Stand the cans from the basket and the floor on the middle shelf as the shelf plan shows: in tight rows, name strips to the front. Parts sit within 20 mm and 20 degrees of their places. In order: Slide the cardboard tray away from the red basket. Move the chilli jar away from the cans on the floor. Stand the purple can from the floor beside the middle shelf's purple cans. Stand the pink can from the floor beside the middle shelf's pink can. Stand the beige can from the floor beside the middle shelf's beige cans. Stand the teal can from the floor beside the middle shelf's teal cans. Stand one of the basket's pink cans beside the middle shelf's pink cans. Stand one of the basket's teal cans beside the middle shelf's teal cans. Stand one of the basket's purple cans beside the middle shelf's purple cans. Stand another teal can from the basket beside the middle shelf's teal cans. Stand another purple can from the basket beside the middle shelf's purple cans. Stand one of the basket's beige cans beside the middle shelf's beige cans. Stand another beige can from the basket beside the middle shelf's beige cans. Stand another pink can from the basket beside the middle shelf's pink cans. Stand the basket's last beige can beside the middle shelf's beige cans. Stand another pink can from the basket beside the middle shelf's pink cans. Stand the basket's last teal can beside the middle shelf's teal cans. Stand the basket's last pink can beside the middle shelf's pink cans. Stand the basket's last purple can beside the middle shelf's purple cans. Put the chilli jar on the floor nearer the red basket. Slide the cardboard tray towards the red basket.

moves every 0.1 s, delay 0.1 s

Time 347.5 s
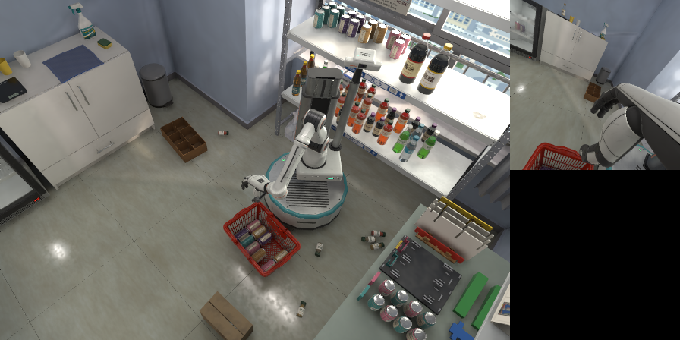C553 R497921517476597507446481582078t521517676i534616678m509616678r486557594l470555584e580806558

R509546483501497491500
R511547484501497491500
R512548485501498491500
R512547487501498492500
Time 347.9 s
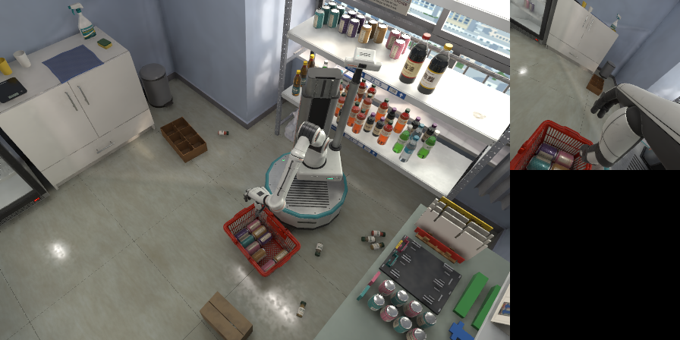C553 R502943509489599509442486580078t521517676i534616678m509616678r486557594l470555584e574815545

R513548488501498492500
R514547489500498492500
R515548491500499492500
R515548493501499493500
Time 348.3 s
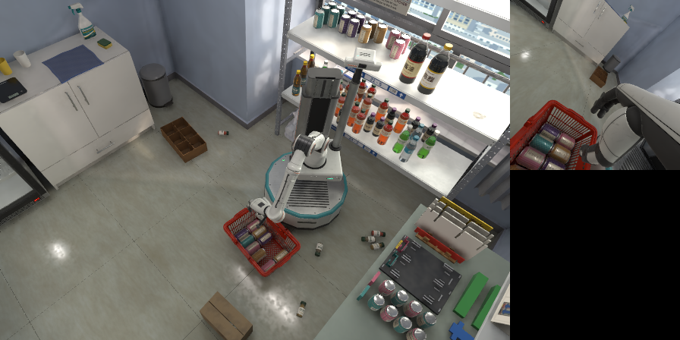C553 R509965504500599512439491578078t521517676i534616678m509616678r486557594l470555584e569828534

R515548494501499493500
R515548495500499493500
R515549496500499494500
R514549497500499494500
